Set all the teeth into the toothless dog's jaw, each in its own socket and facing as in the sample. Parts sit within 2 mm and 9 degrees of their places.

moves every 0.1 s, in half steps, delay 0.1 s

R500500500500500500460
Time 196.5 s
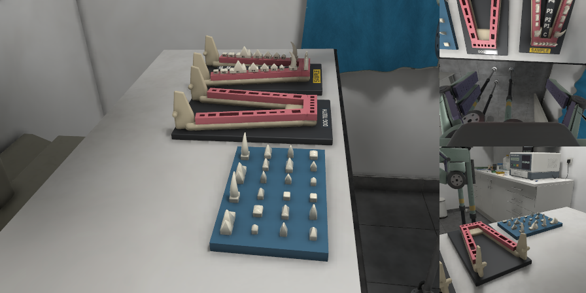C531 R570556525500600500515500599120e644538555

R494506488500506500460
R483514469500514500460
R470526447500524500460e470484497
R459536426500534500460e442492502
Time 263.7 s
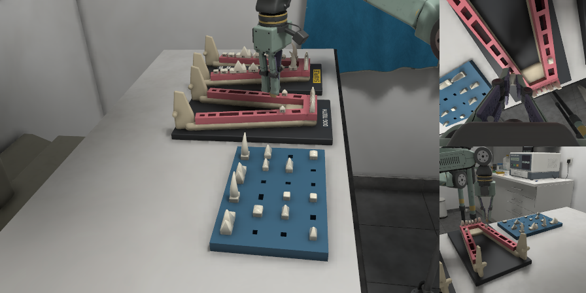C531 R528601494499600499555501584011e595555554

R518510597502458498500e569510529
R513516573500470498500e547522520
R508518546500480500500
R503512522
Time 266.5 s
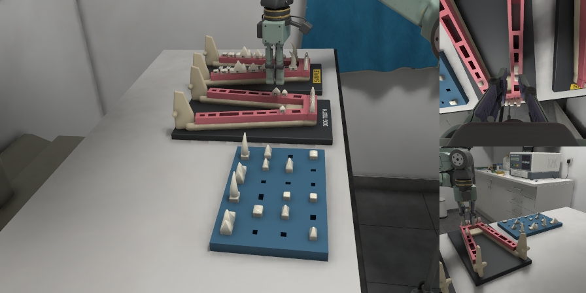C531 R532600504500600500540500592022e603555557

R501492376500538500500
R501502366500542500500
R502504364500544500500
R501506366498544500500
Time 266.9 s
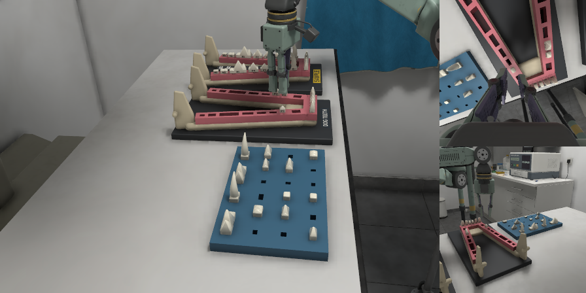C531 R532600478500600501565499576022e588547548

R501510370498544500500
R501512368498544500500e409496428
R501512366498544500500e407500416
R501514366498544500500e410508408
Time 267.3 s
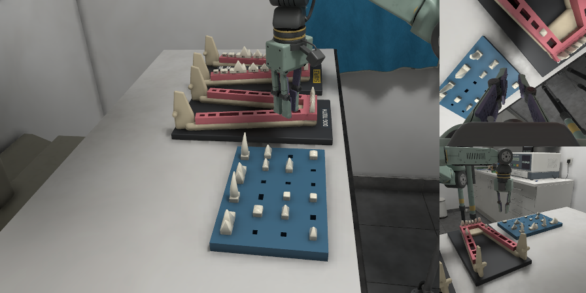C531 R532602450500600501585499553022e569543533

R501514368498544500500e416514402
R501516370498542502500e426510397
R499520370500542502500
R501520370500542502500
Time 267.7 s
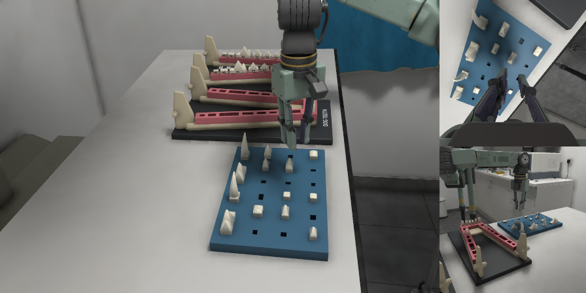C531 R532605423500600501597500525022e553544511

R501522368498544500500
R499526370498544500500
R499530380498540502500
R500532394498534502500
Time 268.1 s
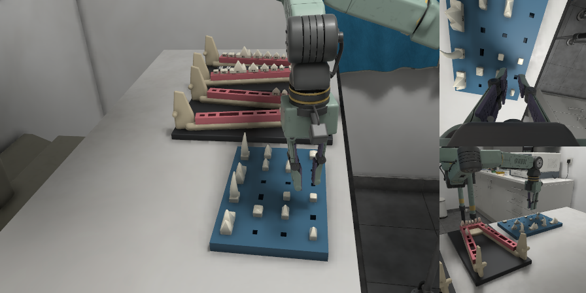C531 R533610396501600501600500495022e545544485

R499532422498526502500
R498530450498518502500
R497524474498510502500
hold
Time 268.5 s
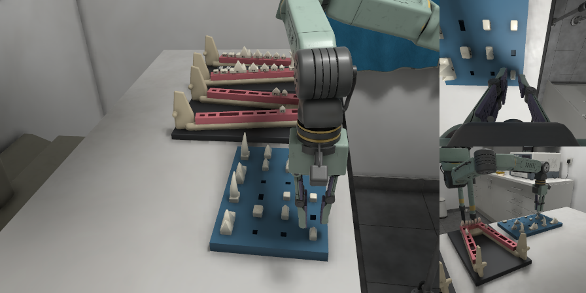C531 R533616384500600501598500481022e544547473

hold
hold
hold
R500514500
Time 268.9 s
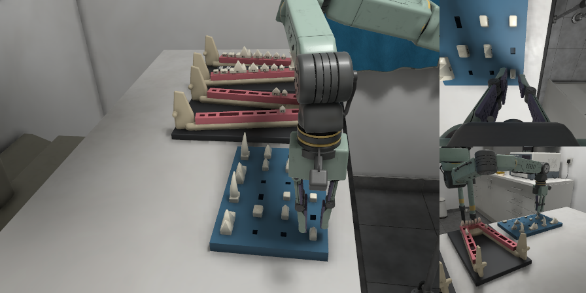C531 R533617384500600500598500481022e544547473

R500528500
R500530502
R500524502
R500514500
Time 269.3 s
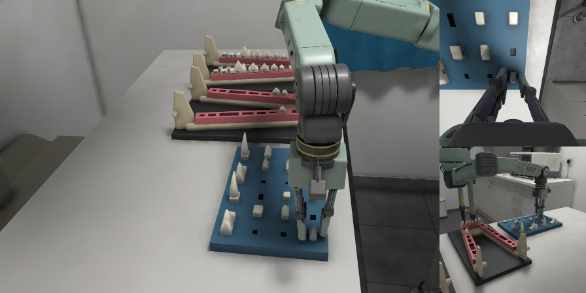C531 R533622384500600500598500481022e543549473

R500508500500500500487
hold
hold
R500500500
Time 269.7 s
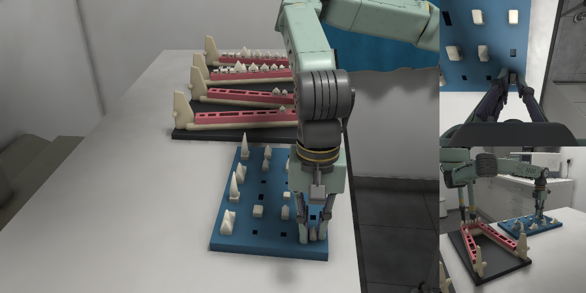C531 R533623384500600500598500481012e543550473

hold
hold
R500498500500500500496
R500484500
R500466500
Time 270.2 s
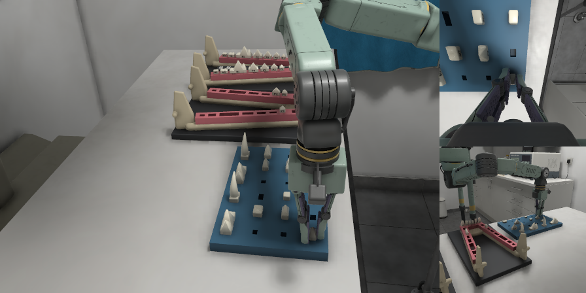C531 R533623384500600500598500481011e543549473

R500440502
R500426510500494500500
R496434550500476500500
R494452592500456498500
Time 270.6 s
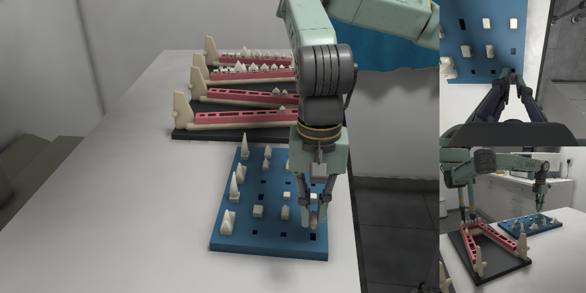C531 R533610386499600500599501484011e545543478

R493472616500444498500
R493480622502440498500
R493486624502440500500
R491488622502440500500
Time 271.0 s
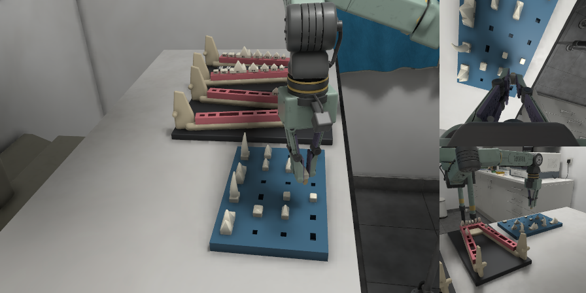C531 R531604409500600499597501523011e550544501

R491492624502440498500
R493492624502440498500
R493494624502440500500
R491496624502440500500
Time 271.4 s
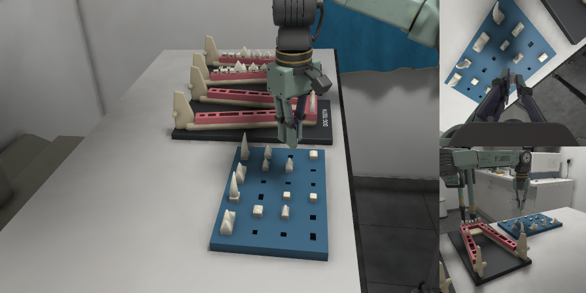C531 R530602432500600499582500557011e556547518

R491498624502440498500
R491500624502440498500
R493500624500440500500e575514573
R493504622500440500500e581502567
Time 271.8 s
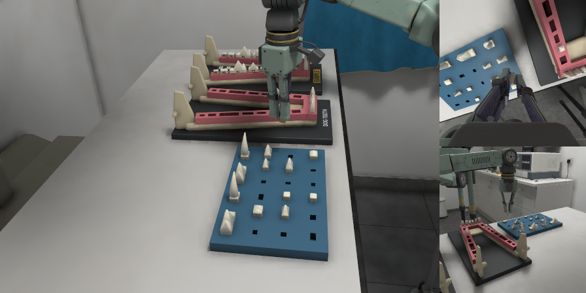C531 R528601460500600500546500589011e573555541

R494506608502446500500e568516555
R494510588502456500500e550524540
R493516562502468500500e539506526
R496518542502480500500e531486515
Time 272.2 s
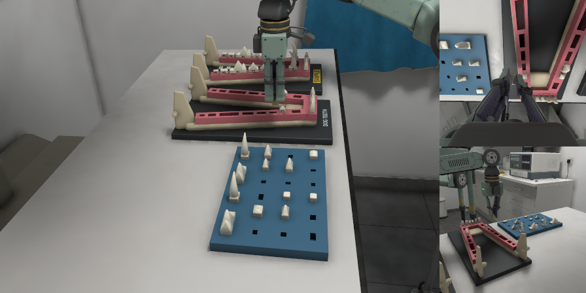C531 R527603481500600499512501599011e585557550

R499512520502490500500e520480507
R500504506500496500500
hold
hold
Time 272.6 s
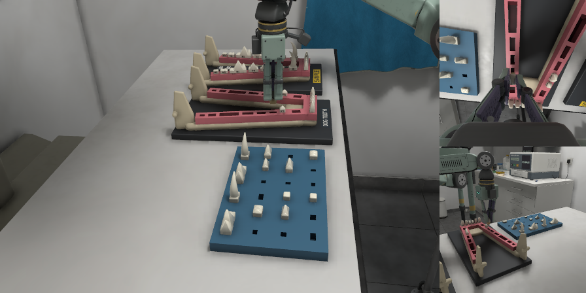C531 R527605485500600500505500600011e588555551

R500514498500502500500
R500528496
R500536496
R500530498
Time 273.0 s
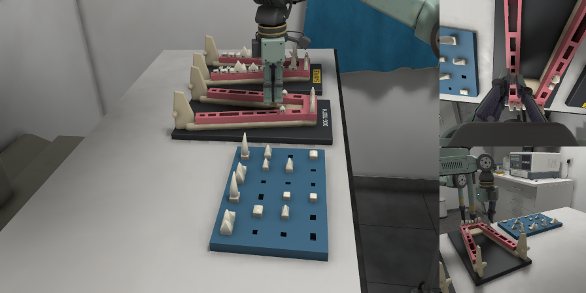C531 R527609485500600500506500600011e587557551

R500522500
R500516502
R500512502
R502512502
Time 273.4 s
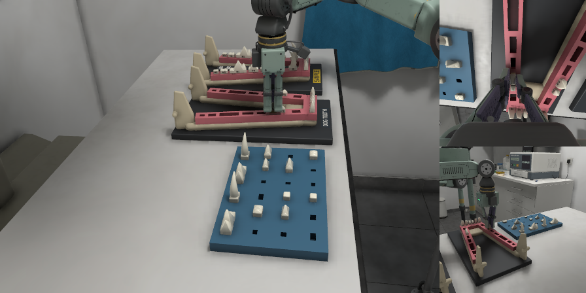C531 R526613485500600500506500600011e587559551

hold
R500502500
hold
hold
R500500500500500500510
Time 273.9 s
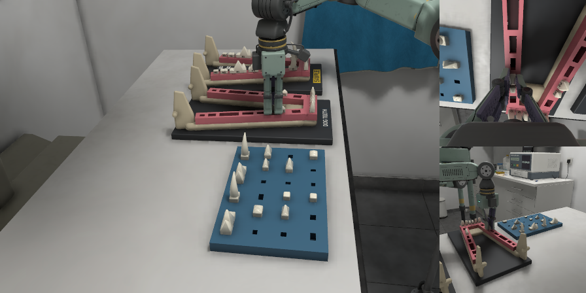C531 R527614485500600500506500600011e587559552

hold
hold
hold
R500490500
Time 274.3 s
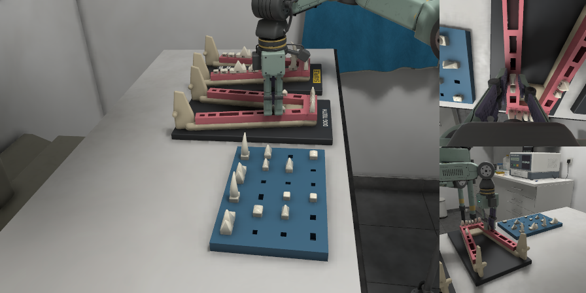C531 R527614485500600500506500600022e587559552

R500468500
R498442494500508500500
R497420482500520500500
R494416462500538500500
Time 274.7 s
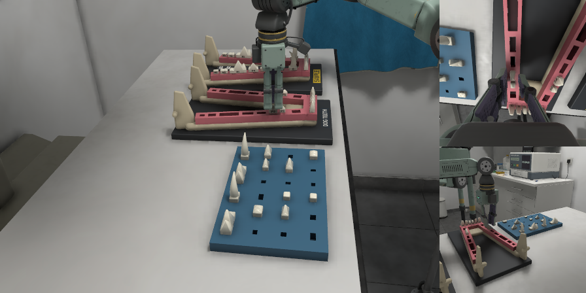C531 R526606484500600500510500600022e587554550

R490432444500556500500
R487458433500570500500
R487478429500574500500
R487492427500574500500e456474454
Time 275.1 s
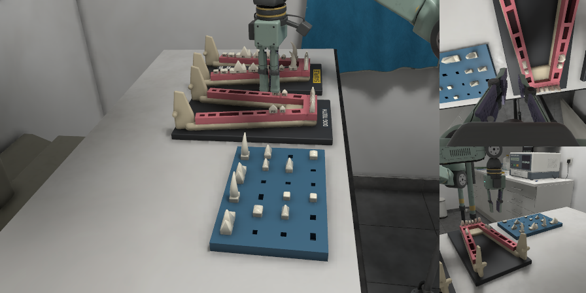C531 R524593472500600500549500587022e580542541

R487504429500572500500e452496458
R487514429498574500500e454500458
R487520429498574500500e450512458
R487526431500574500500e452512456
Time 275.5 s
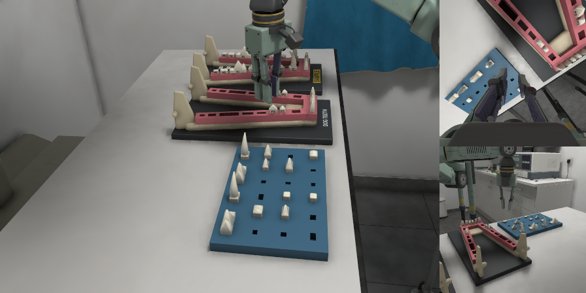C531 R521595458500600500587500550022e569542532

R487532429500574500500
R489536433500570502500e460506454
R490536444500560502500e461526464
R492538456498548502500e469528473
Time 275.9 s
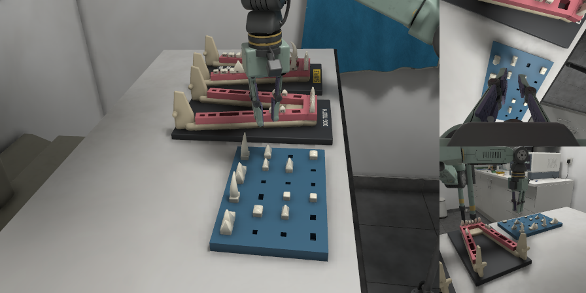C531 R519601443500600501600500502022e560544522

R493534470498532500500e481518481
R497522484500518500500
R500512494
hold
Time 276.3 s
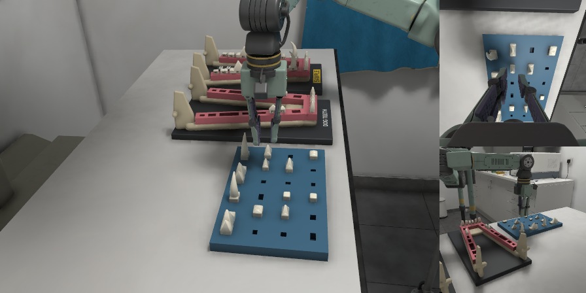C531 R518607438500600501598500481022e557547519

hold
hold
R500520500
R498542500
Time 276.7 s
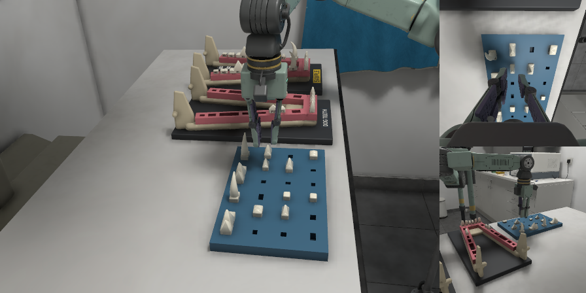C531 R518607438500600500598500481022e557547519

R498556500
R500556500
R500548500
R500536500
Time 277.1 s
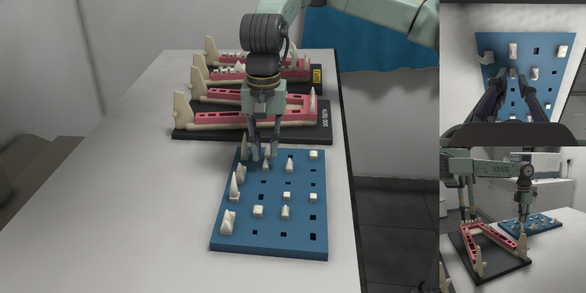C531 R518619438500600500598500481022e555552519

R500522500
R500512500500500502487
R500504500
hold
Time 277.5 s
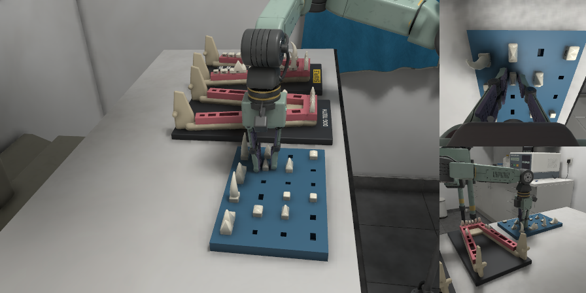C531 R518623438500600500598500481018e555554520

hold
hold
hold
R500496500500500500496
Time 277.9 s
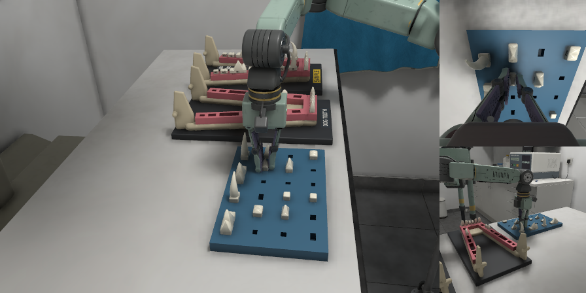C531 R518623438499600500598501481013e555554520

R500484500
R500466500
R500442502
R502424510500494498500
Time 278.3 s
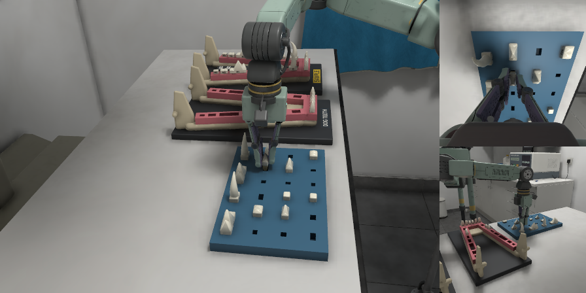C531 R518616438499600500598501481013e556551520

R504428548500474498500
R508448590500452500500
R509466614500438500500
R511476619500436498500
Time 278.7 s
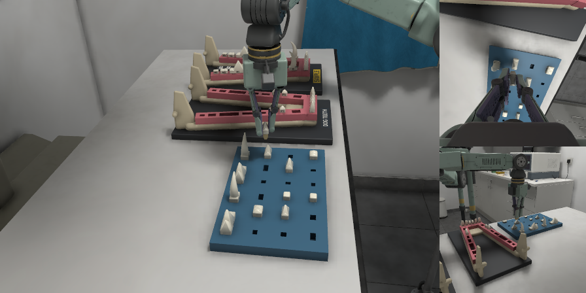C531 R519604453499600500600501510013e566548531

R511484623500432498500
R511488621500434498500
R511490623502434500500
R511492621502434500500e576510553
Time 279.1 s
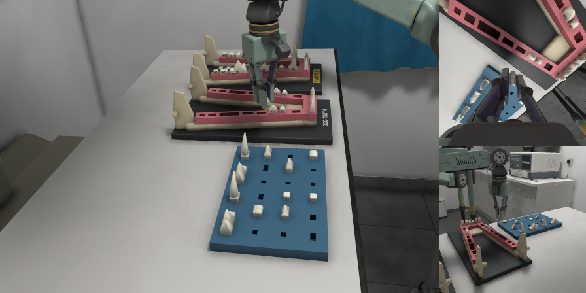C531 R521601478500600499584501554013e581554546

R511496625502430500500e582498547
R511498621502434500500
R510504608502440500500e565512533
R508510590500450500500e557496522
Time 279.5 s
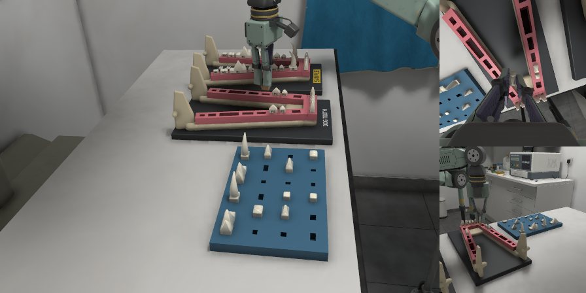C531 R524601503499600499551501586013e597556555

R505516564502462498500e539492514
R504516540502476500500
R501512518
hold
